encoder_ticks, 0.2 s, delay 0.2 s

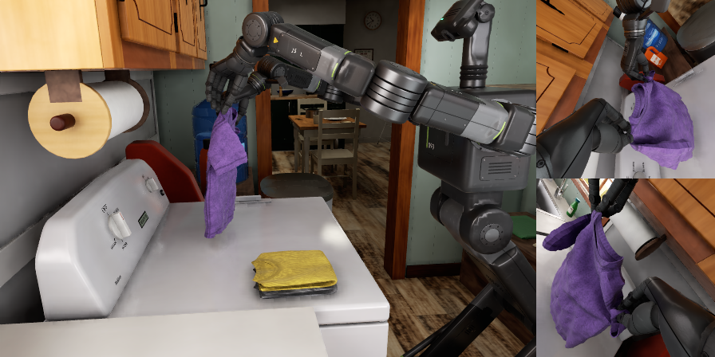R joints 105 36 -87 78 78 -54 15, 652 -150 1190, 30 0 -95, 83 49 26, 0, tips 16 39 124, 22 53 126, 3 49 124, -12 47 121, -27 49 110. L joints 107 17 -75 52 98 -67 -35, 650 52 1263, 36 0 -93, -38 91 -15, 0, tips 14 -41 125, 21 -52 126, 2 -49 126, -12 -47 122, -28 -49 109. Torso joints 331. Base. Camera 593 1048 1353, -4 -96 -26, -100 5 -2
3245,2458,1056,2933,2936,1428,2221,0,16,39,124,22,53,126,3,49,124,-12,47,121,-27,49,110,3270,2246,1195,2641,3168,1288,1645,0,14,-41,125,21,-52,126,2,-49,126,-12,-47,122,-28,-49,109,331,0,0,2048

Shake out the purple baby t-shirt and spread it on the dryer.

3231,2453,1059,2920,2934,1448,2203,0,20,75,105,19,30,116,5,41,120,-12,47,121,-27,49,110,3261,2232,1204,2608,3174,1288,1595,0,20,-78,104,19,-29,115,5,-38,119,-12,-47,122,-28,-49,109,331,0,0,2048
